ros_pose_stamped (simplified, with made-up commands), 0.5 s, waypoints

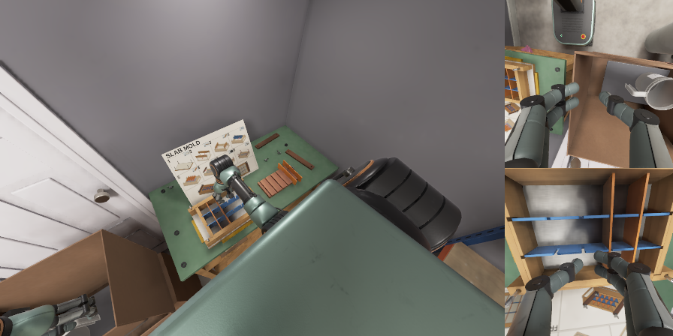R 484 -181 946, 0 10 -100, 5 99 10, 15, tips 0 -17 146, 12 15 147, -12 15 147. L 338 308 1141, 0 -13 -99, -2 99 -13, 28, tips 0 23 145, 12 -22 146, -12 -22 146. Base. Camera 112 -50 1686, 46 -38 -80, -63 -77 0
right_pose: {position: {x: 0.4841, y: -0.1806, z: 0.9456}, orientation: {x: -0.025, y: -0.998, z: -0.050, w: 0.001}}
right_gripper: {position: 0.0151}
right_thumb: {thumb_x: 0.0000, thumb_y: -0.0169, thumb_z: 0.1459}
right_index: {index_x: 0.0115, index_y: 0.0152, index_z: 0.1466}
right_middle: {middle_x: -0.0115, middle_y: 0.0155, middle_z: 0.1468}
left_pose: {position: {x: 0.3379, y: 0.3080, z: 1.1415}, orientation: {x: 0.009, y: -0.998, z: 0.066, w: 0.002}}
left_gripper: {position: 0.0278}
left_thumb: {thumb_x: 0.0000, thumb_y: 0.0232, thumb_z: 0.1451}
left_index: {index_x: 0.0115, index_y: -0.0217, index_z: 0.1462}
left_middle: {middle_x: -0.0115, middle_y: -0.0217, middle_z: 0.1461}
base: {forward: 0.0000, left: 0.0000, turn_left: 0.000}

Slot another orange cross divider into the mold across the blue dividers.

right_pose: {position: {x: 0.4737, y: -0.2385, z: 0.9475}, orientation: {x: -0.030, y: -0.998, z: -0.051, w: 0.003}}
right_index: {index_x: 0.0115, index_y: 0.0153, index_z: 0.1466}
right_middle: {middle_x: -0.0115, middle_y: 0.0149, middle_z: 0.1468}
left_pose: {position: {x: 0.3369, y: 0.3109, z: 1.1409}, orientation: {x: 0.009, y: -0.997, z: 0.072, w: 0.000}}
left_gripper: {position: 0.0270}
left_thumb: {thumb_x: 0.0000, thumb_y: 0.0233, thumb_z: 0.1451}
left_index: {index_x: 0.0115, index_y: -0.0218, index_z: 0.1461}
left_middle: {middle_x: -0.0115, middle_y: -0.0218, middle_z: 0.1461}
base: {forward: -0.0004, left: 0.0009, turn_left: 0.001}
